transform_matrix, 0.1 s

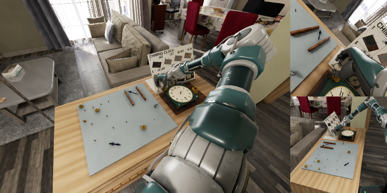R 423 -597 89, 4 0 -100, 99 -12 4, 29, tips 19 25 124, 24 69 126, 6 70 126, -10 40 66, -21 39 60. Base. Head -49 47. Camera 104 -65 644, 45 -51 -73, -75 -66 0
matrix: 0.121 0.992 0.045 0.423 0.993 -0.121 -0.002 -0.597 0.003 0.045 -0.999 0.089; gripper: 0.029; thumb: 0.019 0.025 0.124; index: 0.024 0.069 0.126; middle: 0.006 0.070 0.126; ring: -0.010 0.040 0.066; little: -0.021 0.039 0.060
base: 0.000 0.000 0.000
head: -0.849 0.822

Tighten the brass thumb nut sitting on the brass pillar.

matrix: 0.120 0.992 0.046 0.424 0.993 -0.120 -0.003 -0.612 0.002 0.046 -0.999 0.088; gripper: 0.027; thumb: 0.015 0.027 0.124
base: 0.000 0.000 -0.001
head: -0.847 0.822
